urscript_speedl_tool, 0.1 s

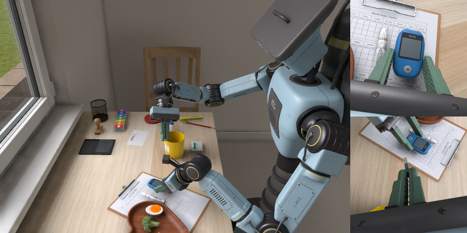R -42 684 968, 2 71 -71, -96 -19 -21, 4. L -53 797 824, -60 71 36, 51 0 86, 46. Camera 836, 0 52 86, 100 0 0

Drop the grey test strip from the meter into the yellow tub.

speedl(in_tool([-0.133, -0.087, -0.106, -0.07, 0.03, 0.64]), a=5) # right
rq_move(255) # right
speedl(in_tool([-0.031, 0.005, 0.037, -0.02, -0.02, 0.00]), a=5) # left
rq_move(161) # left
